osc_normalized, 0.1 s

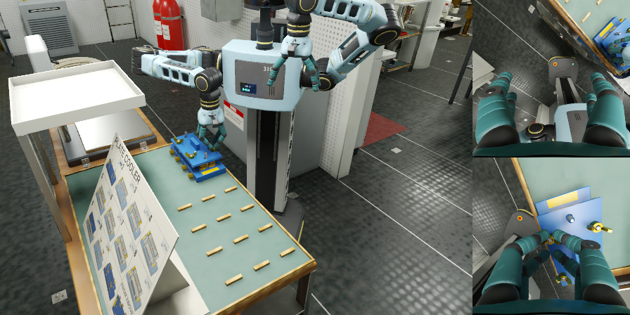R 413 -77 110, 1 0 -100, 56 -83 1, 3, tips 19 -10 131, 19 10 131, -19 11 131, -19 -10 131. L 373 177 340, 0 0 -100, 0 -100 0, 112, tips 19 66 131, 19 -66 131, -19 -66 131, -19 66 131. Base. Camera 1299 331 710, -78 -28 -56, -33 94 -2

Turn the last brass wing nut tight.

[-0.001, 0.002, -0.019, 0.000, 0.000, 0.000, 0.94, 0.000, 0.000, 0.000, 0.000, 0.000, 0.000, 0.000, 0.000, 0.000, 0.000, 0.000, 0.000, 0.000, 0.000, 0.000, 0.000, 0.000, 0.000, -1.00, 0.000, 0.000, 0.000, 0.000, 0.000, 0.000, 0.000, 0.000, 0.000, 0.000, 0.000, 0.000, 0.000, 0.000, 0.000]
